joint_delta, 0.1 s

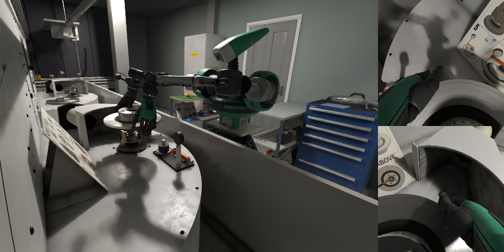R joints 94 54 -82 96 77 -94 118, 540 -241 1138, 9 47 -88, 31 -85 -42, 0, tips 56 99 78, 23 79 104, 5 73 104, -13 70 100, -31 64 86. L joints 104 9 -97 72 -94 84 -28, 567 -63 1135, 23 -56 -80, -19 -83 53, 0, tips 57 -99 78, 23 -80 102, 5 -71 103, -13 -67 98, -32 -69 88. Torso joints 360. Base. Camera 892 749 1415, -58 -75 -31, -80 60 2

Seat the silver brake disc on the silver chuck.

R475562525525478502457500t500500500i500495497m500499499r500498499l500498500 L493422500447501505525500t500500500i500505498m500501500r500502499l501503498 T509 B500500500
